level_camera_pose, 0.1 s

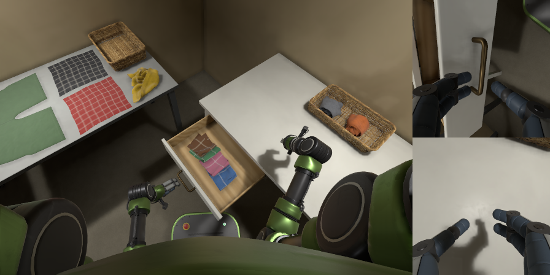R 408 764 354, 45 85 28, 77 -21 -60, 34, tips 0 -26 146, 12 25 147, -12 25 147. L -161 930 215, 59 67 46, -53 74 -41, 29, tips 0 23 145, 12 -22 147, -12 -22 147. Base. Head -3 62. Camera 1674, 0 88 47, 100 0 0
R602691338545585528577479440034t500500500i500500500m500500500 L460732304559567546447574459029t500500500i500500500m500500500 B500500500 E500500

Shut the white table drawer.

R602691338545585528577480440034t500501500i500499500m500499500 L460733304559567545447574459028
